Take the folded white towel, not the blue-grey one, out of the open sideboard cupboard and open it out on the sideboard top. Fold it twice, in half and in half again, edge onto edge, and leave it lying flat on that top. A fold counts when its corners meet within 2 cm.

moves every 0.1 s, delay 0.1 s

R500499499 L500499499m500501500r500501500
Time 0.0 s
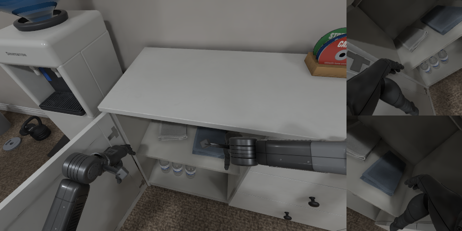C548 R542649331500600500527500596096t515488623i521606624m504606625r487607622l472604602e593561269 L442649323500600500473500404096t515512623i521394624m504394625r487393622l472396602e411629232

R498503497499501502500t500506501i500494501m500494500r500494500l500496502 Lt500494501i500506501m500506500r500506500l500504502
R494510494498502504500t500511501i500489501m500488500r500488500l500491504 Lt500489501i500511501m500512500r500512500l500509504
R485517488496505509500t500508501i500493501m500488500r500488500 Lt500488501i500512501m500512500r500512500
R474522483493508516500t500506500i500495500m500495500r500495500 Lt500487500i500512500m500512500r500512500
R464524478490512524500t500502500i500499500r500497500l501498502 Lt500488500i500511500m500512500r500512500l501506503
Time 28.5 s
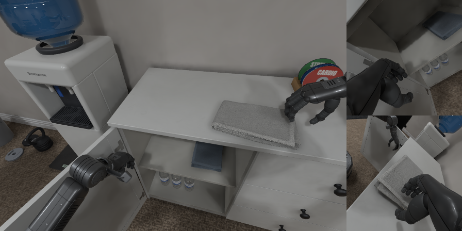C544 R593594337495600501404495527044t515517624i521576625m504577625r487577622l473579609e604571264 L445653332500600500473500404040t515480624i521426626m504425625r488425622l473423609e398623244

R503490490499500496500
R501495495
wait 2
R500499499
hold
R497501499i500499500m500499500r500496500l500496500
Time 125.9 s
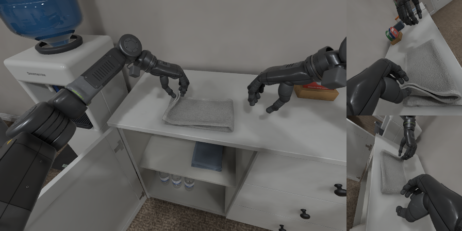C544 R557579338493600507430491571030t515524624i521569626m504569625r487570621l472572609e615542251 L500591374522598502403522493018t515470624i521437625m504436625r488439621l472435609e423567312

Lt500498500m500501500l501499500
Lm500501500
L500499499
hold
hold
L494500502501500498500t500506500i500495500m500494500r500494500l500494500
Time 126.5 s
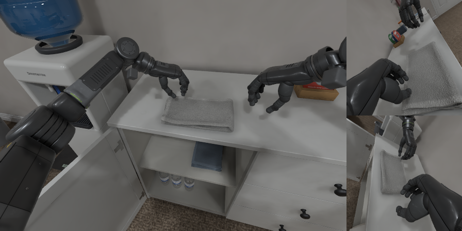C544 R557579338493600507430491571030t515524624i521569626m504569625r487570621l472572609e615542251 L500591374527596502404527493018t515470624i521436625m504437625r488436621l473434609e422568312

L488502506501500495500
L480505510500499493500e495505497
L477508512500500493500i500498500e497505497
L479512510501500495500
L485516505
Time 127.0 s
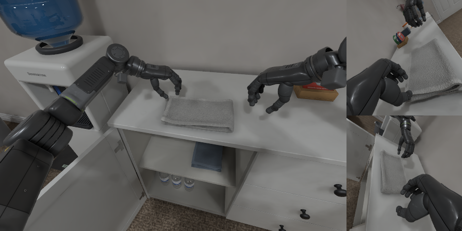C544 R557579338493600507430491571030t515524624i521569626m504569625r487570621l472572609e615543251 L493593378535594502407535493029t515475624i521431625m504431625r487430621l473428609e420571311

L492515501500500499500
R500498499 L496514499
L500510499
L501507499
hold
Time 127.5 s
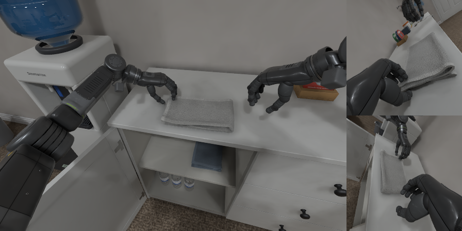C544 R557579338493600507430491571030t515524624i521569626m504569625r487570621l472572609e615542251 L489601380537593502408538493030t515476624i521431625m504431625r487430621l473428609e419575310

hold
hold
L501498498501500495500
L502498497501500491500
L504498497501500492500
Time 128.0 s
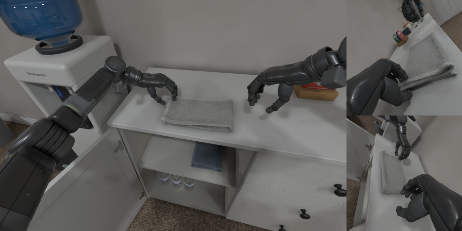C544 R557579338493600507430491571030t515524624i521569626m504569625r487570621l472572609e615542251 L490602380541591503409541493030t515476624i521431625m504431625r487430621l473428609e419576310

L507497496501500495500
L509494496
L508493497500500500500
L508491497500500502500
L508492497500500504500
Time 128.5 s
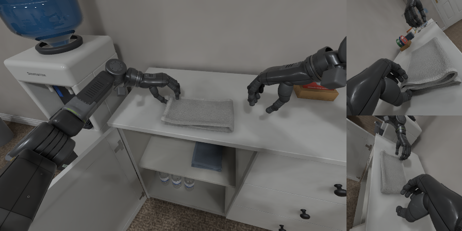C544 R557579338493600507430491571030t515524624i521569626m504569625r487570621l472572609e615542251 L494600379546589503412546494030t515476624i521431625m504431625r487430621l473428609e419578309

L510493496499500505500
L512494496500500505500
L512496496500500505500
L510497497500500504500
L506497498500500503500
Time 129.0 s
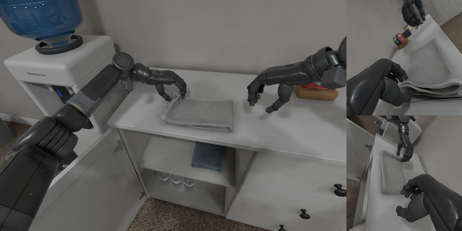C544 R557579338493600507430491571030t515524624i521569626m504569625r487570621l472572609e615542251 L499598377539592503408539494030t515476624i521431625m504431625r487430621l473428609e421575310

L502499498
L500499498500500500500
hold
hold
hold
L495500500500501499500e499498500
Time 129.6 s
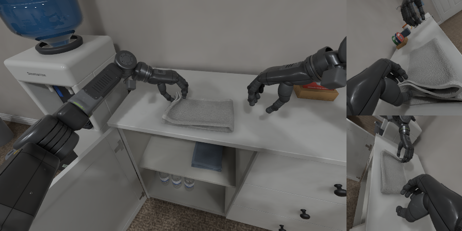C544 R557579338493600507430491571030t515524624i521569626m504569625r487570621l472572609e615542251 L500597377537593503407537494030t515476624i521431625m504431625r487430621l473428609e422574311

L489501501500501497500e497499499
L485503502500502496500
L485504501500503495500
L485506500500504496500
L486506500500504499500
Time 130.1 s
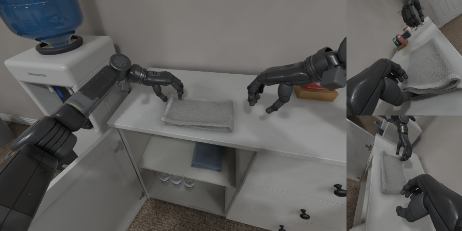C544 R558579338493600507430491571030t515524624i521569626m504569625r487570621l472572609e615543251 L495599378542591501409542496030t515476624i521431625m504431625r487430621l473428609e421575310

L487504500500504502500
L489502500500503503500
L493500500
hold
hold
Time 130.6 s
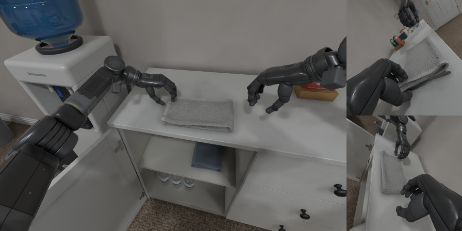C544 R557579338493600507430491571030t515524624i521569626m504569625r487570621l472572609e615543251 L489602379541591499409541501030t515476624i521431625m504431625r487430621l473428609e422575310

hold
L502500498501500499500t500495500i500505500m500505500r500505500l500505500
L504501498501500498500
L503502499501500496500t500495500i500505500m500505500l500505500
L503501499501500494500t500499500i500501500m500501500r500506500l500505500
L503501499500500495500t501485496i500508498m500504499r500506500l500506500
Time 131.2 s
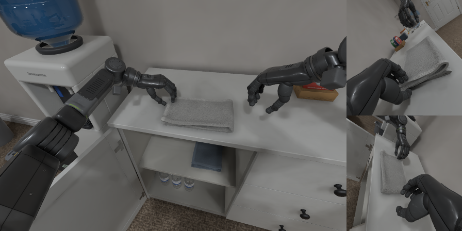C544 R557579338493600507430491571030t515524624i521569626m504569625r487570621l472572609e615543251 L490602379544590500410544502020t515471624i521436625m504435625r487435621l473433609e422576310

Lt503471489i499515495m500508497r500505500
L502500499500500504500t504465483i499519493m500511496r500503500l500503500
L501499499500500510500t503477488i499515494r500503500l500503500
L501498499500500510500t502484493i500512496m500505498
Lt502490496i500509497m500504499r500502500l500502500
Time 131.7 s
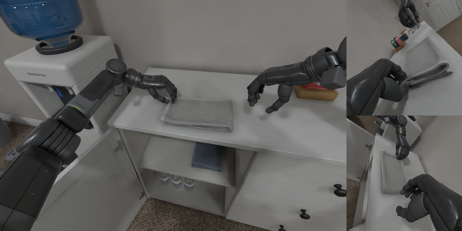C544 R557579338493600507430491571030t515524624i521569626m504569625r487570621l472572609e615543251 L491603379542591500409542502001t515457621i521441624m504441624r487442621l472440609e423576311

Lt501495499i500507499m500503500r500502500l500502500
Lt500498500i499505499m500502500r500502500
Lt500500501i499504499r500502500l500502500
Lt500501500i500503499m500502500r500502500l500502500
Lt500501500m500501500
Lt500502501i500502500
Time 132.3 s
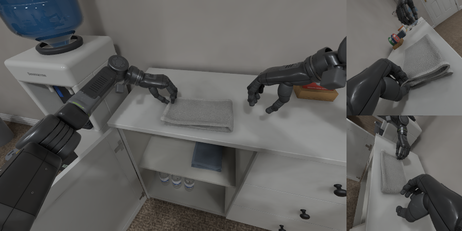C544 R557579338493600507430491571030t515524624i521569626m504569625r487570621l472572609e615543251 L491603379538592500408538502004t515461623i521441625m504441625r487445622l472444609e423574311

Lt500502501i500501500
L500500498t501493498i500505499m500502500
L502499498t502478491i499513495m501506498r500501500
L503499498t504467483i499519492m501510496
L503498499t505467481i499520491m501510495r500501500l500501500
L502499499i498521491m500510496r500501500
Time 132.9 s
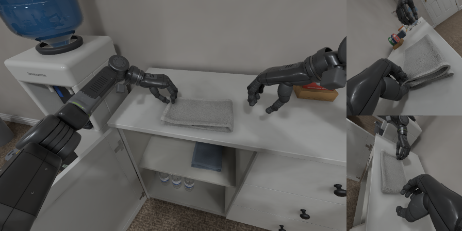C544 R557579338493600507430491571030t515524624i521569626m504569625r487570621l472572609e615543251 L492603379538592500408538501000t516458623i522443625m504443624r487446622l472444609e423575311

Lt503468482m500510496r500502500l500502500
L501499498i491518492
Lt502467481i490518492m501509496r500502500l500502500
Li492520491
Lt504468481i498524489
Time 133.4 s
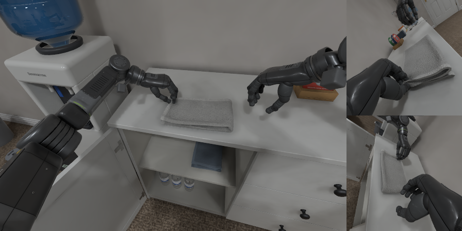C544 R557579338493600507430491571030t515524624i521569626m504569625r487570621l472572609e615543251 L492602379538592500408538502000t516457622i518441626m504446624r487449622l472447609e424574311

Lr500501500
Lt503468481i498524489
hold
L501495498
L502490498
L504483497m500509496
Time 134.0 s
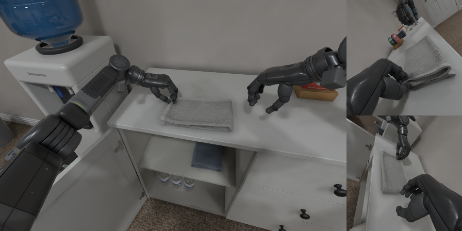C544 R557579338493600507430491571030t515524624i521569626m504569625r487570621l472572609e615543251 L492602378538592500408538501000t518457622i523442626m505446624r487450622l472447609e424574311

L505479497
L505480497l500501500
L504486498
L502492499
hold
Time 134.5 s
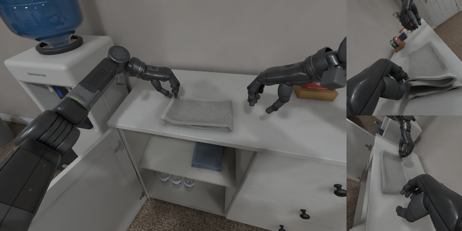C544 R557579338493600507430491571030t515524624i521569626m504569625r487570621l472572609e615543251 L494594378538592500408538502000t518457622i523442626m504447624r487450622l472448609e424571312

hold
hold
L504494498
L509487497
L515478495e507488504
L521473494e510485505
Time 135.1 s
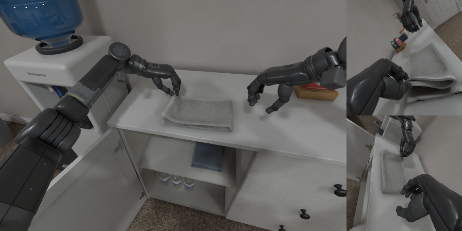C544 R557579338493600507430491571030t515524624i521569626m504569625r487570621l472572609e615543251 L496591378538592500408538501000t518457622i523442626m504447624r487450622l472448609e425570312

L525470493
L528472493
L528474493
L526478493
L515489496
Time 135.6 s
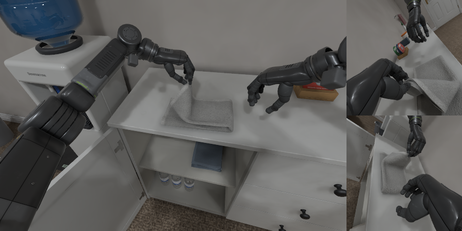C544 R557579338493600507430491571030t515524624i521569626m504569625r487570621l472572609e615542251 L508578375538593500407538502000t518457622i523442626m504447624r487450622l472448609e431563314

L501502500
L488516503
L481523504
L479526505
L479525505
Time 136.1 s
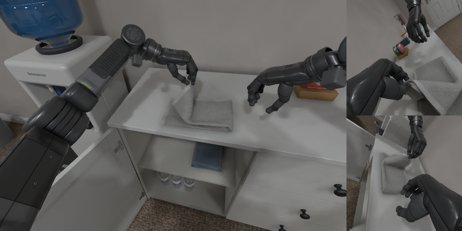C544 R557579338493600507430491571030t515524624i521569626m504569625r487570621l472572609e615543251 L510580375538593500407538501000t518457622i523442626m504447624r487450622l472448609e431565314

L480524504
L480525503e494508498
L483523503e495507498
L486520502
L489518502
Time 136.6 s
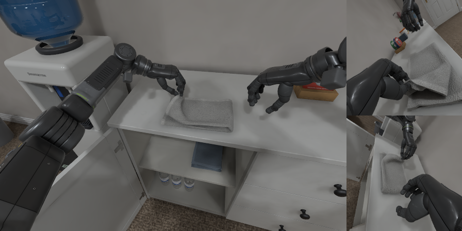C544 R557579338493600507430491571030t515524624i521569626m504569625r487570621l472572609e615543251 L499594378538592500408538502000t518457622i523442626m504447624r487450622l472448609e427570313

L491515501
L494511500
L496508500
L498504499
hold
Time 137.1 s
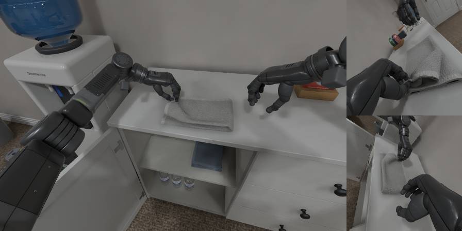C544 R557579338493600507430491571030t515524624i521569626m504569625r487570621l472572609e615542251 L495601379538592500408538501000t518457622i523442626m504447624r487450622l472448609e426573312

hold
L499500499500500504500t502468482
L499499499500500507500t500479490i497515494m500502498r500495501l499494501
L499498499500500510500t498503499i498499498m500490500r500489500l499486501
L498499499500500511500t497521502i498488499m500486500r500477501l500483500
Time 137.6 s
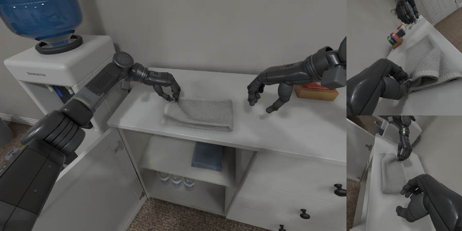C544 R557579338493600507430491571030t515524624i521569626m504569625r487570621l472572609e615542251 L494601379534594500406534502000t518456622i523441626m504446624r487449622l472447610e427572312

L498498499500500510500t497524502i499487499m500484501r500482500l501484499
L499498498500500509500t498521502i499487500m500485502r500489499
L499497498t499508500i499491500m500488501l501494499
L498496498t500501500m500492501
L497495499
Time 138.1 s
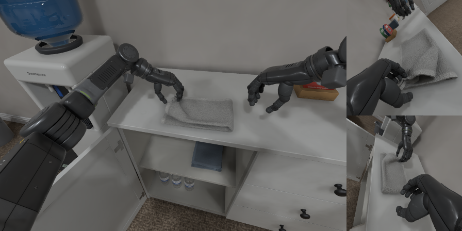C544 R557579338493600507430491571030t515524624i521569626m504569625r487570621l472572609e615542251 L493601379520598500402520501038t515480624i521426625m504427625r487428622l472427609e429568313

L497495499i500500501
L497496499i500502500m500502500
L496496499i500504500m500505500
L497496498m500505500
L497496498500500499500i501503500
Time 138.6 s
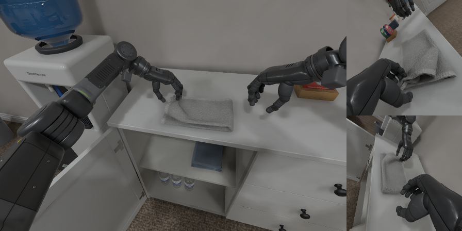C544 R557579338493600507430491571030t515524624i521569626m504569625r487570621l472572609e615542251 L491600379519598500402519502039t515479624i520425625m504424625r487427621l472425609e428567313

hold
Lm500501500
hold
hold
hold
L498496497501500495500
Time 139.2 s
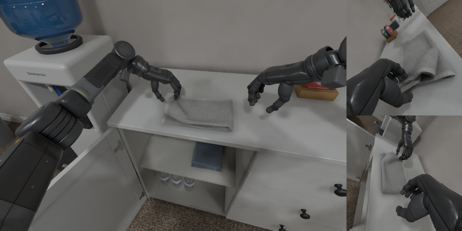C544 R557579338493600507430491571030t515524624i521569626m504569625r487570621l472572609e615542251 L491599379520598500402520502036t515479624i521428625m504428625r487427621l472425609e427567313

L497493496501500490500
L495491494500500485500
L495491492500500483500
L494493485500500485500e478517490
L495496478500500489500e474516487
